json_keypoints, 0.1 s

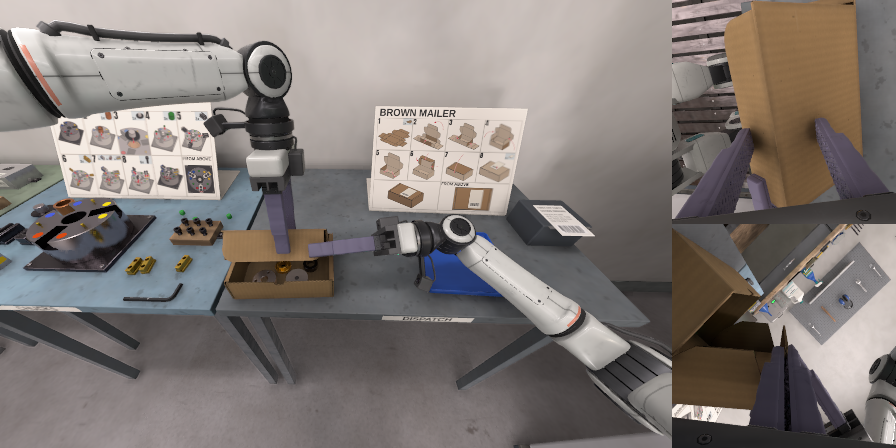R 422 6 139, -1 100 -6, -61 4 79, 2. L 460 60 147, -20 1 -98, 98 -6 -20, 64. Base. Head -5 43. Camera 152 -8 456, 73 -7 -68, -9 -100 0
{"right": {"points": [423.6, -114.3, 146.1, 429.1, 5.1, 130.8, 415.9, 6.0, 148.0]}, "left": {"points": [484.0, 58.5, 264.3, 501.3, 57.3, 138.3, 418.9, 62.6, 155.1]}, "base": [0.0, 0.0, 0.000], "head": [-0.092, 0.752]}

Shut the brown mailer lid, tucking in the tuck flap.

{"right": {"points": [424.5, -114.4, 145.9, 433.0, 4.9, 126.7, 413.6, 6.1, 151.8]}, "left": {"points": [484.2, 58.6, 264.1, 501.6, 57.4, 138.2, 419.2, 62.6, 154.9]}, "base": [0.2, 0.0, 0.000]}
